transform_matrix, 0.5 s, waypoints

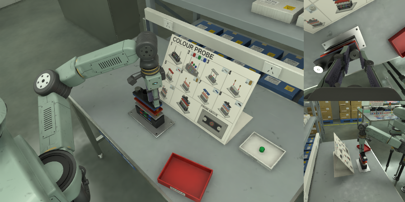R 656 101 161, 0 0 -100, -44 -90 0, 26. Base. Camera 267 -413 820, 41 56 -72, 73 -67 -11
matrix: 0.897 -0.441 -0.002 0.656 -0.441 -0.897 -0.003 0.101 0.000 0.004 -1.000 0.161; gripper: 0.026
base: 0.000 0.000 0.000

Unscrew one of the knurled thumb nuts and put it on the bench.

matrix: 0.932 -0.362 -0.002 0.655 -0.362 -0.932 -0.004 0.101 0.000 0.004 -1.000 0.161; gripper: 0.019
